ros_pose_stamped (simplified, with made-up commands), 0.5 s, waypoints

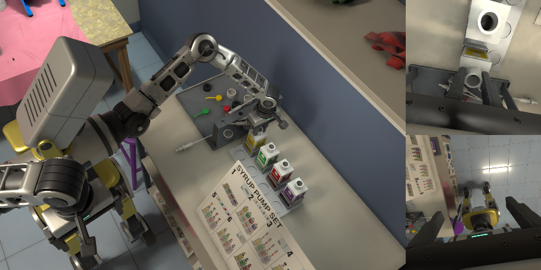R 340 -25 587, 0 0 -100, 0 -100 0, 110. L 209 654 150, 0 1 -100, -17 -99 -1, 27. Base. Camera 642 -20 1302, -40 36 -84, 62 78 4
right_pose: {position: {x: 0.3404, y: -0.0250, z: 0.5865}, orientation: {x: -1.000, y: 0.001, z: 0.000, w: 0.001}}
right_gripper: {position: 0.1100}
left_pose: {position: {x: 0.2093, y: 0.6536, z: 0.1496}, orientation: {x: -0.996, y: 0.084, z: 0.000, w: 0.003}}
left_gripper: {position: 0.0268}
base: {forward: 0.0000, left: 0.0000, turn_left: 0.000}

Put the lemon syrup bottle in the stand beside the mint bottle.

right_pose: {position: {x: 0.3404, y: -0.0251, z: 0.5864}, orientation: {x: -1.000, y: 0.001, z: 0.000, w: 0.001}}
left_pose: {position: {x: 0.2086, y: 0.6535, z: 0.1430}, orientation: {x: -0.997, y: 0.079, z: -0.001, w: 0.002}}
left_gripper: {position: 0.0005}
